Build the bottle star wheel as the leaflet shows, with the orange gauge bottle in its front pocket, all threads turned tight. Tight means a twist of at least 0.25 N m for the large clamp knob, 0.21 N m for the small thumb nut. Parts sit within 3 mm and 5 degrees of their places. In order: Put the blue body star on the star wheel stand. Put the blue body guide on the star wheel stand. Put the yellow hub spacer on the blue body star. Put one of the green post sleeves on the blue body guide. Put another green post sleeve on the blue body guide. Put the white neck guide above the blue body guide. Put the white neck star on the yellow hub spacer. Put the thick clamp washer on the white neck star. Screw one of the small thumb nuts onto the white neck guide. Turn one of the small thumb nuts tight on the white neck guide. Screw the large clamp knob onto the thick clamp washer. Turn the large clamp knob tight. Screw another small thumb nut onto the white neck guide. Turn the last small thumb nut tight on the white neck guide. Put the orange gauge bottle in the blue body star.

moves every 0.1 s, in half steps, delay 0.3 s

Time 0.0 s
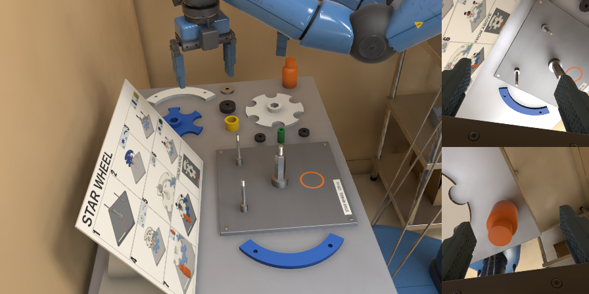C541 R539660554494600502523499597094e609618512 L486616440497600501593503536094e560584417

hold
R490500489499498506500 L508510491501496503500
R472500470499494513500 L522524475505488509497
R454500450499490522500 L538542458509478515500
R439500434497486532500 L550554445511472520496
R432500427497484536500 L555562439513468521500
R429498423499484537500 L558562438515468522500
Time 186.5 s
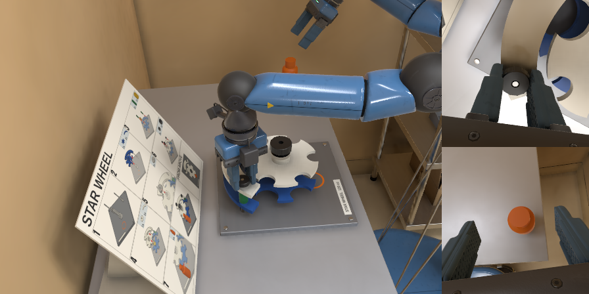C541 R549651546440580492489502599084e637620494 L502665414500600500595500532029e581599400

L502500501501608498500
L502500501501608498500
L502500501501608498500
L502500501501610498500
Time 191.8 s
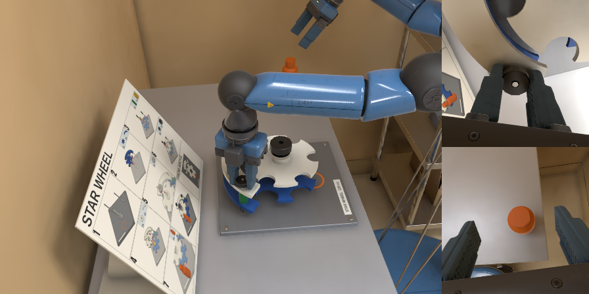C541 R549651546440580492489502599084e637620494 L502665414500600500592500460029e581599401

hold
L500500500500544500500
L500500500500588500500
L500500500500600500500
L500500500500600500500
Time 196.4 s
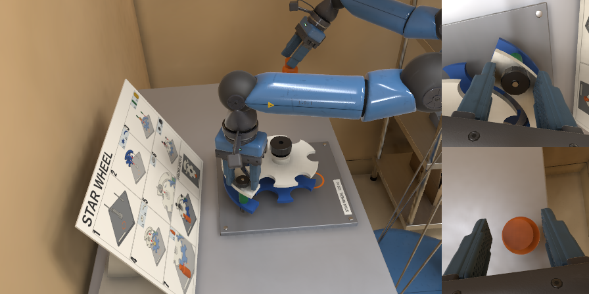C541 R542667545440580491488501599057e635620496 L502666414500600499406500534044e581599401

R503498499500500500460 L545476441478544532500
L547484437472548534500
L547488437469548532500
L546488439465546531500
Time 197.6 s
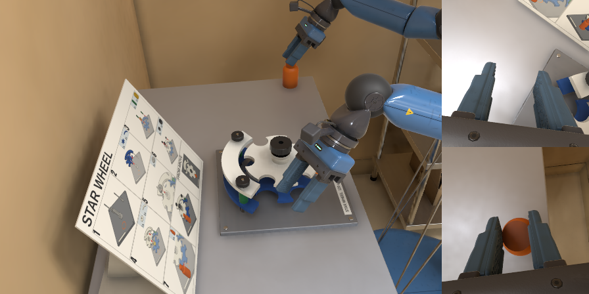C541 R542667545440580492488501599030e636620496 L524650385442578474458499591044e635620391

hold
R500470500
R501440498
R503424488500498500500
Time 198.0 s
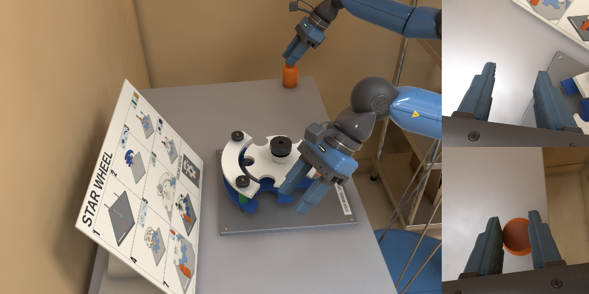C541 R541667545440580492488501599030e636620496 L524650385441576474460500592044e636620391

R504422471501494498500
R506440441501488498500
R510462417501482498500
R513486401502480496500
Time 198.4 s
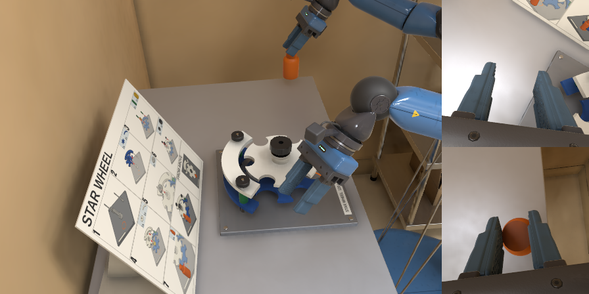C541 R542656544441580491487501599030e636620496 L524650385441576474460500591044e636620391

R513506394502478496500
R513514394499478497500
R513516394498478499500
R511516394498478499500
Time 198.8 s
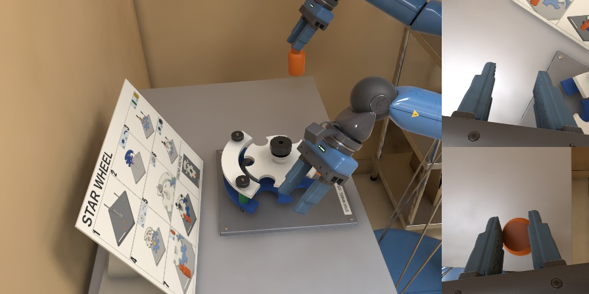C541 R544648527444582486476500597030e641620493 L524650385441577474460500591044e636620391

R512516392498478499500
R514516393500478500500
R514516393500478500500
R513516394498478499500
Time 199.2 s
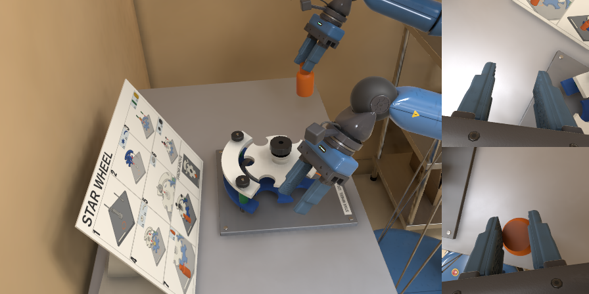C541 R546651504448583477460500592030e651618492 L524650385441576474460500591044e636620391

R511516394497478501500
R512516392497476501500
R512514392497476501500
R512514392497478503500
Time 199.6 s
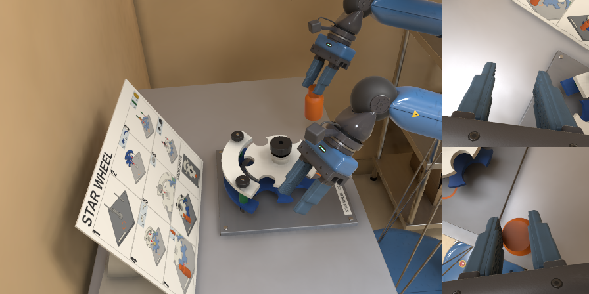C541 R549654480453583469445500584030e656617499 L524650385441576474460500591044e636620391

R511514394497478503500
R513514401497480503500
R510514411497482503500
R507510429497486501500
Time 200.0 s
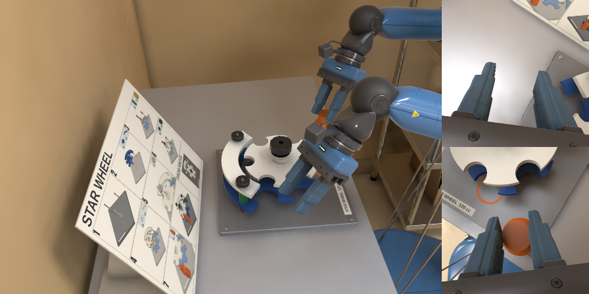C541 R552658456458582461432500573030e652618505 L524650385441577474460500591044e636620391

R504506450497490501500
R502502475497494501500
hold
R500498500
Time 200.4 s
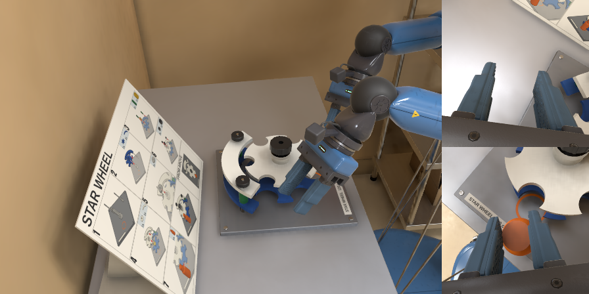C541 R555661436463581454422500563030e644619506 L524650385441577474460500591044e636620391

hold
R498500499
R481506498
R467514496
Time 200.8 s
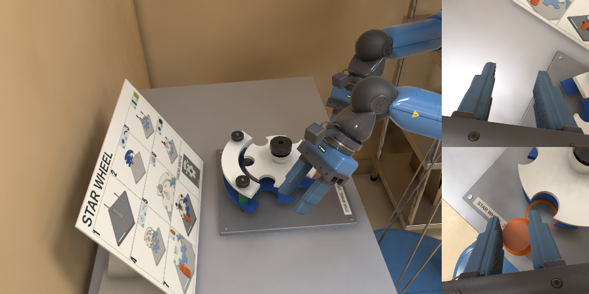C541 R555661433464580452421501561030e643619505 L524650385441577474460500591044e636620391

R462512497 L500500500
R466506498
R474502500
R478500499
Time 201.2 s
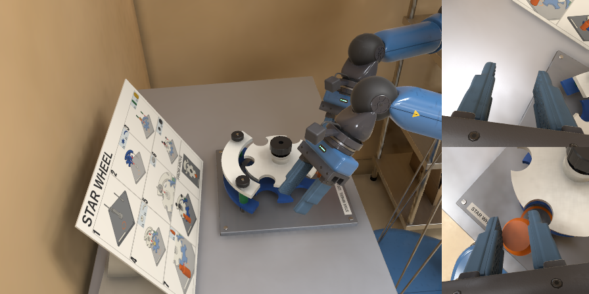C541 R550663433464580452421501561030e640620503 L524650385441576474460500591044e636620391

R482500501
R485500500
hold
hold
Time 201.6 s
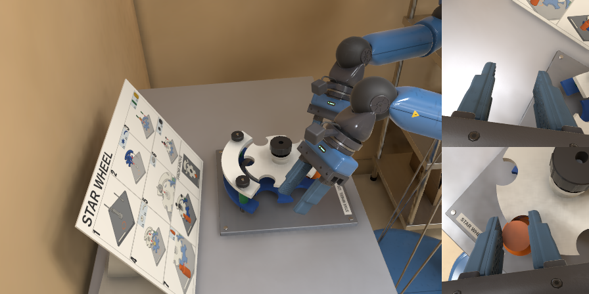C541 R544664432464580452421501561030e635620500 L524650385441577474460500591044e636620391

hold
R500500500500500500517
hold
hold
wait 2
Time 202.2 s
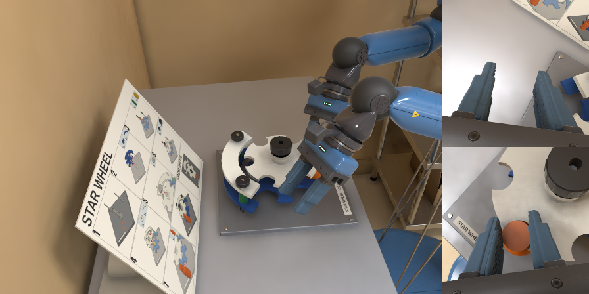C541 R543664432464580452421501561030e634620499 L524650385441576474460500591044e636620391

hold
hold
hold
hold
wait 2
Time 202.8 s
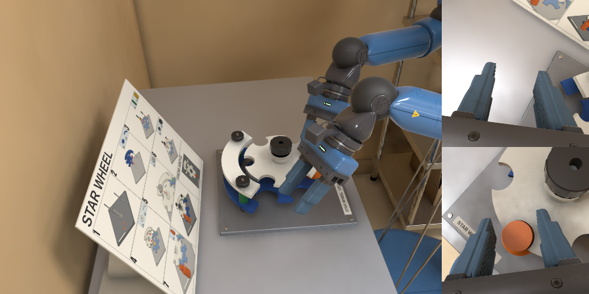C541 R542664432464580452421501561047e634620499 L524650385441577474460500591044e636620391

hold
R510482513
R521464527500500500507
R534454537
R541446542500500500524
R549442543
R554442541500498500525
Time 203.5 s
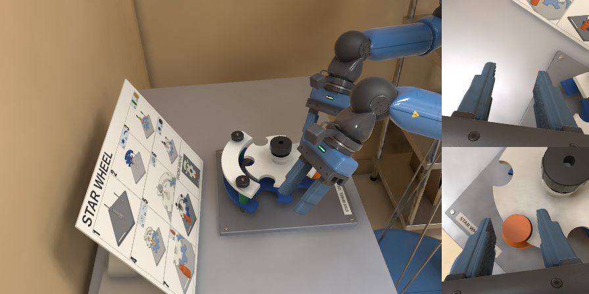C541 R545661435464580452421501561047e637620500 L524650385441577474460500591044e636620391

R551448538
R547454533500500500509
R537464525
R525476517
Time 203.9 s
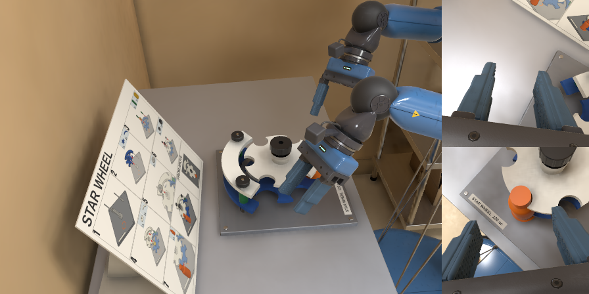C541 R555648445464580452421501561085e648619505 L524650385441576474460500591044e636620391

R512488507
R504496502
hold
hold
